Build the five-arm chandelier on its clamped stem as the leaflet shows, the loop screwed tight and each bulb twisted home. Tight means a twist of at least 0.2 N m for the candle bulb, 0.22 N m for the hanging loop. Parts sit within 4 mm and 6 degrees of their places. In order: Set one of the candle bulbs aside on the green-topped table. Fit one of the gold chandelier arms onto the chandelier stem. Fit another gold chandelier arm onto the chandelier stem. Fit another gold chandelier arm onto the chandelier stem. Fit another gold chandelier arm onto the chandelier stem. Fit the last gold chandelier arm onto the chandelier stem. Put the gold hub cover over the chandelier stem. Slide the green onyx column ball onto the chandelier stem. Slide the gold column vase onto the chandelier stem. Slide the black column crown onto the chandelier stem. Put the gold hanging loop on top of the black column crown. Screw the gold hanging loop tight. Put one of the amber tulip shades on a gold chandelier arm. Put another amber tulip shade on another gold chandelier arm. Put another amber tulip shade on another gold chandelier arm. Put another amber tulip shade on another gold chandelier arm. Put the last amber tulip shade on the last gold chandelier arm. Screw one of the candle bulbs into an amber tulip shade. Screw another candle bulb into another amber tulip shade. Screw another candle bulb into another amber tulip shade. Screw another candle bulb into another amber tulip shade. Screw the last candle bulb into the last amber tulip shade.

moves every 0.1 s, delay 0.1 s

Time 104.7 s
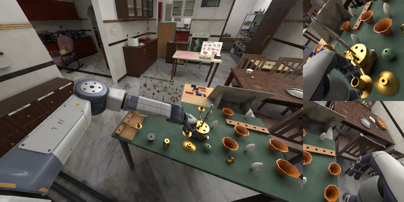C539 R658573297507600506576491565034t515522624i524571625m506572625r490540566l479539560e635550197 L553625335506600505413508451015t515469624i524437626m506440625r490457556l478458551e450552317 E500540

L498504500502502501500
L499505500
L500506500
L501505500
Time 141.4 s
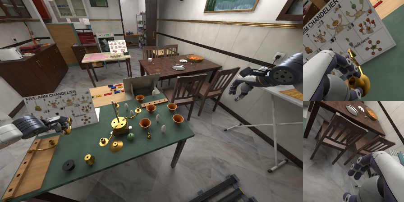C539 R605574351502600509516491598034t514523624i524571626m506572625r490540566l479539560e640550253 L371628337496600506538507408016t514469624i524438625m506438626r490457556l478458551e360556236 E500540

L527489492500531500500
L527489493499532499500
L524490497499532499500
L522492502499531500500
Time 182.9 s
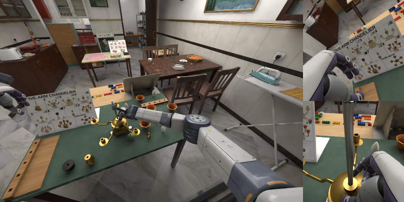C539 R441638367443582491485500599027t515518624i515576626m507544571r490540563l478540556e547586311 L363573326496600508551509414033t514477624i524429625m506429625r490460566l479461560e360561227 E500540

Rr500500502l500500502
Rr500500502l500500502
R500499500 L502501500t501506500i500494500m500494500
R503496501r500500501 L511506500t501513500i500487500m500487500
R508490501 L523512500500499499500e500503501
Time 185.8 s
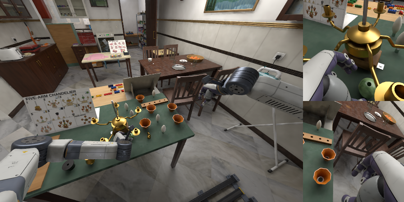C539 R575584354489599507511494599026t515518624i515576625m507543574r490540566l479539559e636551265 L459655342525582552590500457060t515491625i524416625m506416625r490460566l479461560e394592289 E500540

R557479494500504493500
R555480494500503493500
R544484495501503495500
R531489496501502496500
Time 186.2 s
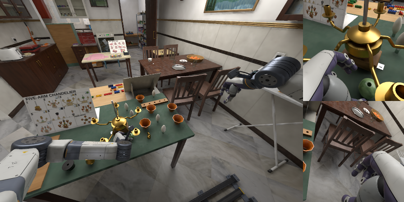C539 R599576352499600508515492599026t515518624i515576625m507543574r490540566l479539559e640550255 L459655342525582552590500457060t515491625i524416625m506416625r490460566l479461560e394592289 E500540

R516494498
R505498500
hold
hold
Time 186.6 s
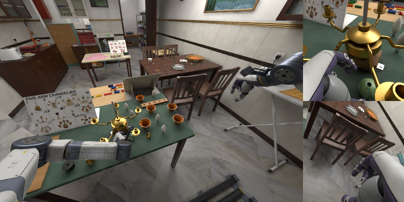C539 R605573351501600509516491598026t515518624i515576625m507543574r490540566l479539559e640551253 L459655342525582552590500457060t515491625i524416625m506416625r490460566l479461560e394592289 E500540

L501503502
L503507505e504508498
L505514509e507516495
L506519511e510520493
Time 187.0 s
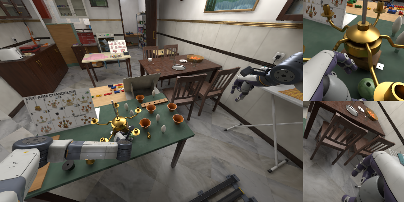C539 R605573351502600509516491598026t515518624i515576625m507543574r490540566l479539559e640551253 L460657343525582552590500457060t515491625i524416625m506416625r490460566l479461560e396595288 E500540

L505520512e511520493
L505517511e510518493
L504513508e508515494
L503508504e505511495
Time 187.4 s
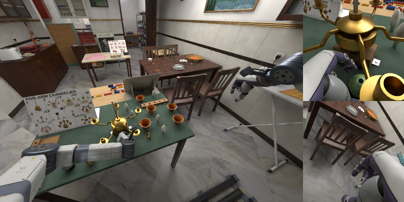C539 R605574351502600509516491598026t515518624i515576625m507543574r490540566l479539559e640551253 L462665348525582552590500457060t515491625i524416625m506416625r490460566l479461560e400603285 E500540

L501504502
hold
hold
Lt500492500i500506500m500506500
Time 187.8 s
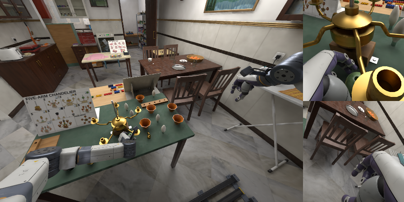C539 R605573351502600509516491598026t515518624i515576625m507543574r490540566l479539559e640551253 L462666349525582552590500457060t515491625i524416625m506416625r490460566l479461560e400604285 E500540

Lt500487500i500512500m500512500
Lt500498500i500501500m500501500
Lt500495499i499501500m500501500r500500499l500500499
Lt501490498i499503499m500502499r500500497l501500498
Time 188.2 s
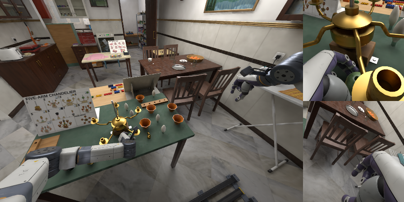C539 R605573351502600509516491598026t515518624i515576625m507543574r490540566l479539559e640551253 L462666349525582552590500457046t515483624i524422625m506422625r490460565l479461559e400604285 E500540

Lt501485497i499508499m500507498l501500497
Lt501487498r500500497
Lt501487498i500508499m500507499r500500497l501500497
Lr500500497
Lr500500497l500500498
L500499500r500499497l500500498
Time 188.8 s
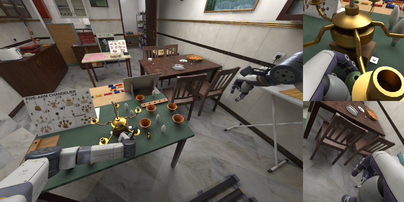C539 R605573351502600509516491598026t515518624i515576625m507543574r490540566l479539559e640551253 L462666349525582552590500457043t515481624i524423625m506423625r490460561l479461555e400604285 E500540

L500497500
L499495498r500499498l500499498e498504494
L494495488e492510482
L489498477e487512474
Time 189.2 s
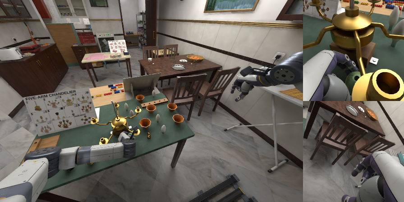C539 R605573351502600509516491598026t515518624i515576625m507543574r490540566l479539559e640550253 L462665348525582552590500457043t515481624i524423625m507424625r490459558l479460552e399606281 E500540

L489498477r500499499l500499499e487508478
L492498484
L496499493
L499500498r499499499l500499499
